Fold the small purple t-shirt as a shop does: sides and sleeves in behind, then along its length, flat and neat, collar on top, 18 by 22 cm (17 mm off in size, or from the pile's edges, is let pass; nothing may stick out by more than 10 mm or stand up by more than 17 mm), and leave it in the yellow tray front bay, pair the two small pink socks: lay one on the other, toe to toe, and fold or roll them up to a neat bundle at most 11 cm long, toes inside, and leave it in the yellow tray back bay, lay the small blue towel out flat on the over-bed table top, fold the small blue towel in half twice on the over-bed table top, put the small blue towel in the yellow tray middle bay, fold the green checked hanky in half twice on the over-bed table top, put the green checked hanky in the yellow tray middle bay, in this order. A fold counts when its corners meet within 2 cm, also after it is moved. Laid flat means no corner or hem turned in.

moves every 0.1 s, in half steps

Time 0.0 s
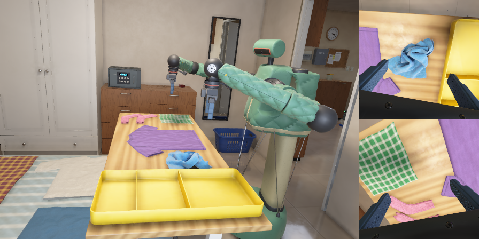C516 R488576686500600500499500400110e530538804 L536573528500600500499500400110e652560500

R502498502 L502496502
B500502501
B501508503
B502515506
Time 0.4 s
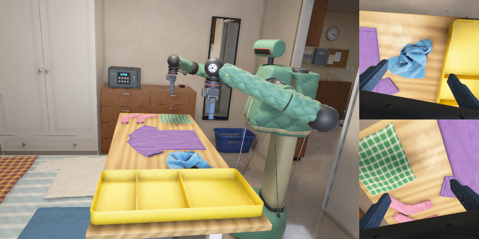C516 R488576683500600500499500400110e529538802 L536573526500600500500500400110e653560499

B502523509
B503530512
B504536514
R502496504 B504541516
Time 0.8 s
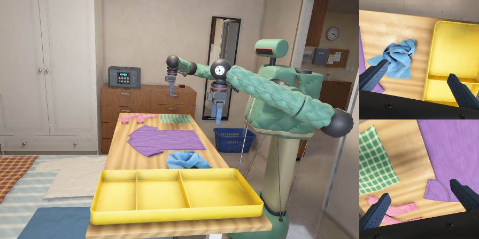C516 R487576661500600500503500400110e524538784 L542574506500600500504500400110e659560486

B504544517
B504546518
B504547519
B504547520
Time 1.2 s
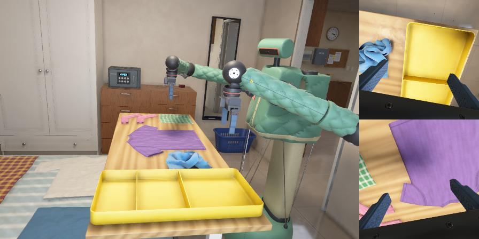C516 R487576631500600500509500400110e518538757 L551573479500600500509500400110e668560466

B504545518
L502496504 B504541516
B504536515
B503532513
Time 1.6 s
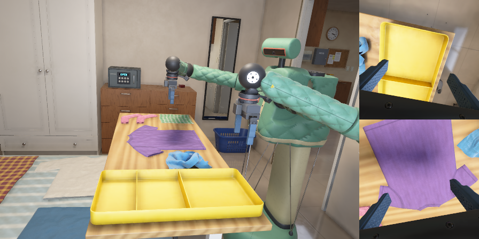C516 R489576605500600500513500401110e513538731 L559574456500600500514500401110e678560448

B502525510
B502518508
B502509504
hold
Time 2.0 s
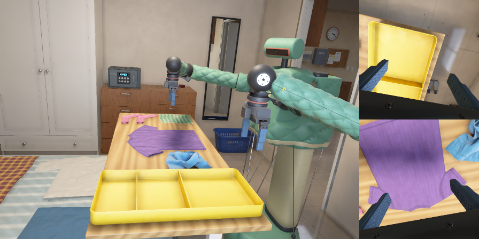C516 R490576595500600500515500401110e512538720 L563574448500600500516500401110e682559440

hold
hold
hold
hold
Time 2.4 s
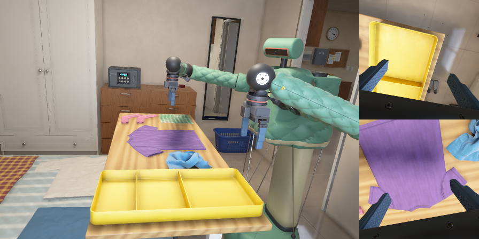C516 R490576596500600500515500401110e511538719 L563573448500600500516500401110e682560440

hold
hold
hold
hold
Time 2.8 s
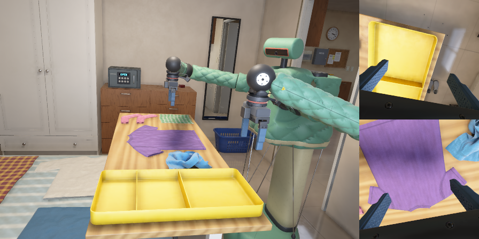C516 R490576596500600500515500401110e511538719 L563573448500600500516500401110e682560440

L502496502
L502498502
hold
L502500504
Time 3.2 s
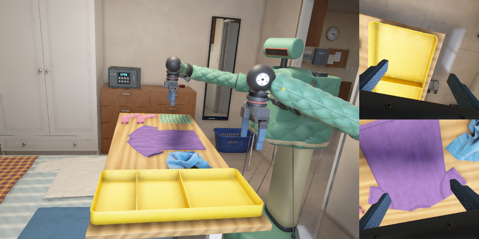C516 R490576596500600500515500401110e511538719 L563574448500600500516500401110e682560440

L504500503500498500500
L504500503
L502500504
L502502504502498502500
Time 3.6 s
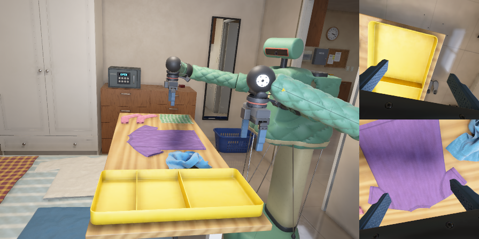C516 R490576596500600500515500401110e511538719 L563575448500600500517500401110e683560440

L503504506
L505504505502498500500
L505504505502498500500
L503506506502496502500e492508501
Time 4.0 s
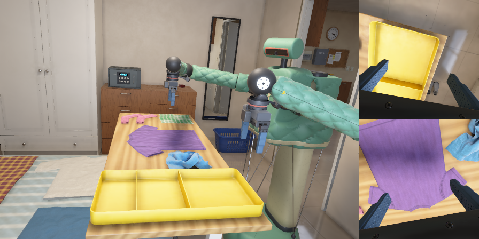C516 R490576596500600500515500401110e512538719 L564577449500600502518502402110e684561440

L503506506
L503506508502498502500
L503510508502496500500
L501510508502496502500
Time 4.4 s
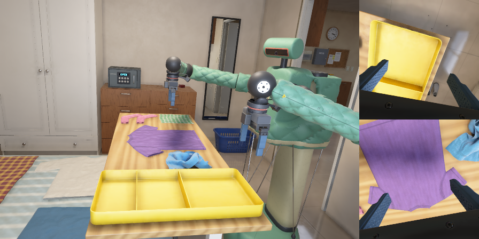C516 R490576596500600500515500401110e511538719 L564579450499600504521504402110e684564440

L501510510502496502500e492506499
L503512510502496502500e494510501
L501512510504496501500e494512501
L500510512e492504499
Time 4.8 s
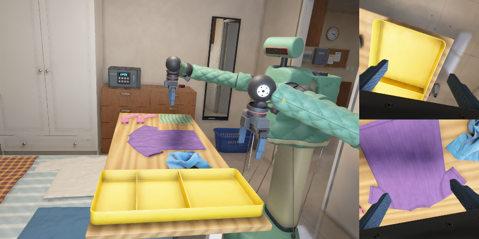C516 R490576596500600500515500401110e511538719 L563582451498600506524507403110e685567441

L502516514504498500500e496508499
L500514514504496501500e492504499
L498514514504496501500e492502499
L498518516504496501500e490506499
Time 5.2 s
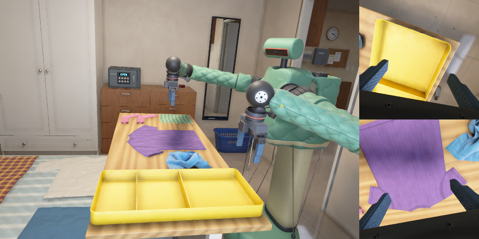C516 R490576596500600500515500401110e511539719 L563587454497600509526510404110e684571441

L496516519504496501500e488508500
L497518521504496501500e488510500
L495516521504496501500e488508500
L493518523506498501500e488508500
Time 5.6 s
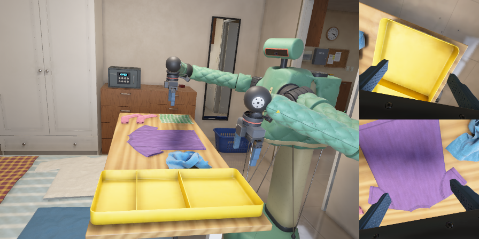C516 R490576596500600500515500401110e512539719 L561591458496599512529513405110e683576442

L491518525506498503500e486508500
L491518527506496501500e488512500
L492518529506496501500e484512500
L490516530506498501500e484510500
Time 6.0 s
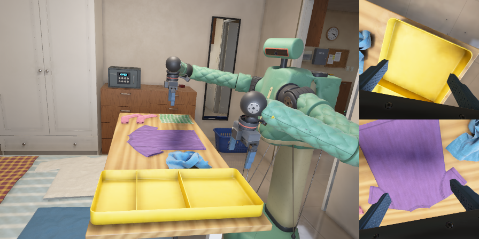C516 R490576596500600500515500401110e512538719 L559596464495598517531518407110e681581442

L488520534506498501500e482512500
L484518536506498503500e480510501
L484516536506500503500e480508499
L485516538506500501500e476510499
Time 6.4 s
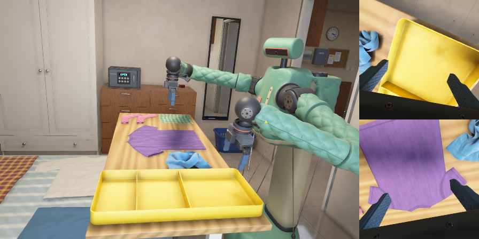C516 R490576596500600500515500401110e511538719 L555601471493597522532523408110e678586443

L483516540506498501500e474510499
R502496502 L481512543506498501500e472510500
L482512547506500501500e470512500
L480512549506500501500e466516502
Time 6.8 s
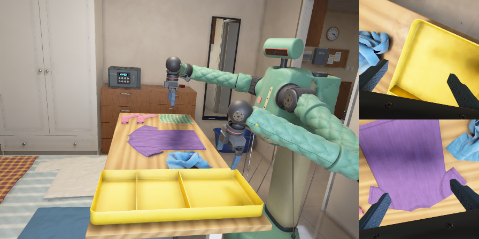C516 R490576596500600500515500401110e511538719 L550604480493596526532527409110e673590443

L480512549506502501500e466518502
L480508549506502501500e462520503
L478508553506502501500e456524505
L477506555506502501500e456522505
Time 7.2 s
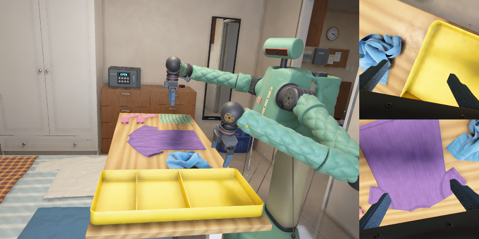C516 R490576596500600500515500401110e511538719 L545607491493595530531531410110e666594444

L477504557506502501500e454522506
L479502557504502501500e454522506
L479500559504502501500e453524508
L479500561504502501500e451520508
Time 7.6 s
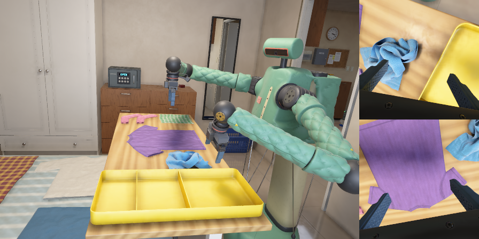C516 R490576596500600500515500401110e511538719 L540609503493594534529534411110e658596445

L479500561504504501500e451518508
L479496561504504501500e445518511
L480494563504504501500e445516511
L482494565504504500500e445512509
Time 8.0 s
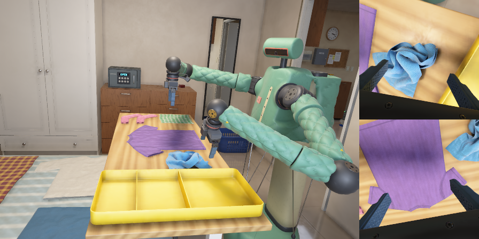C516 R490576596500600500515500401110e511538719 L535609517494593537527537411110e648598446

L484494565502504500500e445508509
L485492560502504500500e449504508
L486492562502504502500e443502513
L488490562500504500500e445500511
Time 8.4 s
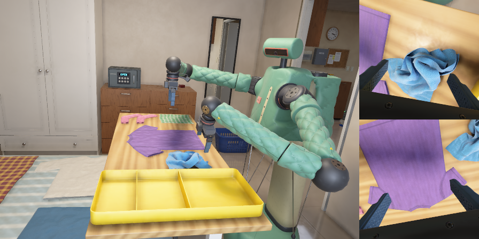C516 R490576596500600500515500401110e511538719 L531608530495592538524538411110e638597447

L490490562500506500500e443494511
L490490562500506500500e443492511
L492490562500504500500e445490511
L495488557498504500500e449488510
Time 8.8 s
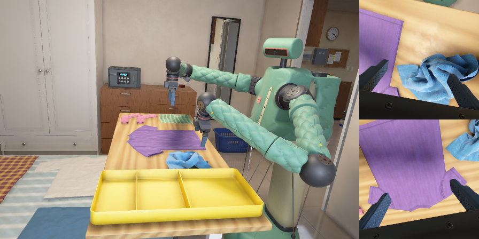C516 R490576596500600500515500401110e511538719 L529606542497593537521537409110e627594449

L497488555498504500500e451484510
L497488555498504500500e449482512
L499490553496504500500e449480512
L500490550496506500500e451478512
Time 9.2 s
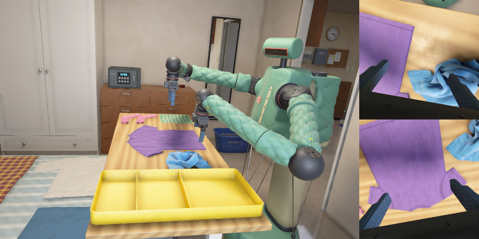C516 R490576596500600500515500401110e511538719 L528605554498594535518535408110e617589451

L500490548496504499500e451476512
L502490544496504499500e455474512
L503492544496504500500e459474511
L505492540496504500500e459472513
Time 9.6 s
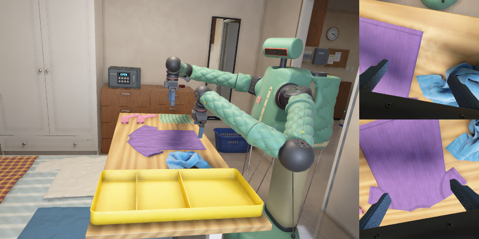C516 R490576596500600500515500401110e511538719 L528604563500595532515531406110e608582453

L507492537494502501500e463470511
L506492535494502499500e461468513
L506492533494502499500e463468513
L506494532494502501500e467470512
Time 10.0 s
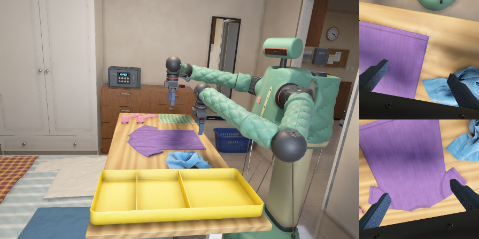C516 R490576596500600500515500401110e511538719 L529603570501596527514527405110e601575455

L507494527494502501500e469466512
L509496525492502499500e469468512
L509496523492502499500e471470512
L509494521494502501500e475464511
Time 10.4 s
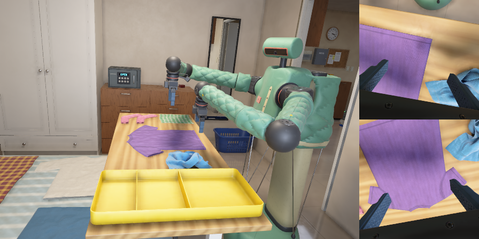C516 R490576596500600500515500401110e511538719 L531603575501598522512522403110e595566457

L508496519494500501500e477466511
L508496515492500499500e475468513
L508496515492500499500e475468513
L508498513494500501500e481466510
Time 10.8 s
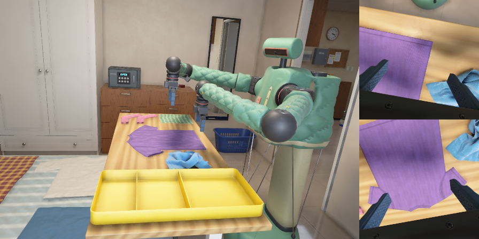C516 R490577596500600500515500401110e511538719 L532603578501599517512516402110e591558459

L507496509494500501500e485470510
Re497504490 L507494507492500501500e485470510
L509498509492500501500e485472508
L509500507494498499500e485472512
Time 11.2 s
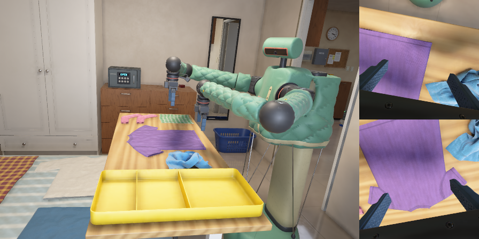C516 R490576596500600500515500401110e511538719 L533602579501599512512511401110e589550460

L507498505494498499500e487474510
L506498503494500501500e489478509
L504494503494500501500e489474509
L506498503494498501500e489480509
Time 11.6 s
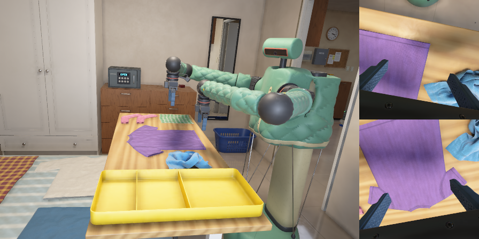C516 R490576596500600500515500401110e511538719 L534603580501600507513507401110e587543462

L506496503494498501500e489482509
L506496501e493480509
L506500501496498500500e495484505
L504498500496498500500e495486505
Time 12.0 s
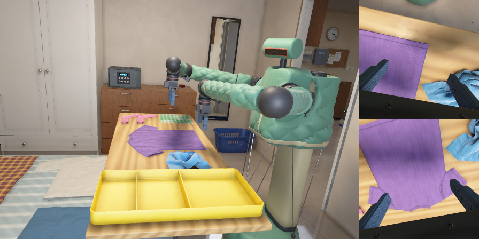C516 R490576596500600500515500401110e511538719 L535603579500600504515504401110e586538463

L504496500496500500500e493490507
L504496501496500500500e493490507
L504498501496500500500e493490507
Le495492505
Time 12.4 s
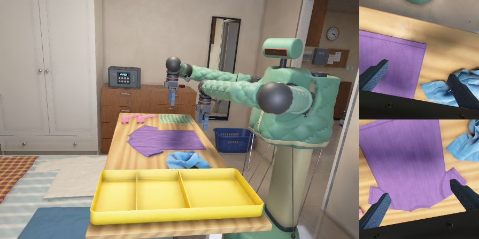C516 R490576596500600500515500401110e511538719 L536603579500600501515501401110e586535464

L502496500498498500500
L504496500
L504498501498500500500
L502496502498500500500
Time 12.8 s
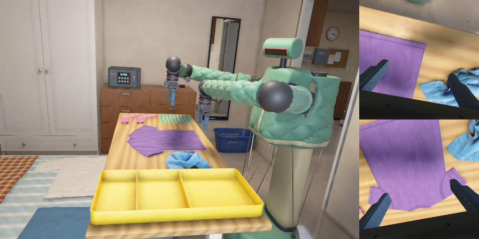C516 R490576596500600500515500401110e511538719 L536603579500600500515500401110e586534464

hold
Le495498505
hold
hold
